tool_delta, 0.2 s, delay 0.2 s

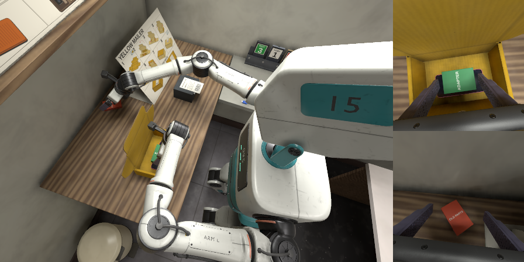R -362 809 593, -57 79 23, 37 0 93, 124. L -89 812 315, -31 95 8, 24 0 97, 95. Base. Camera 874, 8 88 47, 100 -9 0

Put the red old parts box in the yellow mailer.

R476500532496500505481 L531468401498497539460 B500500500
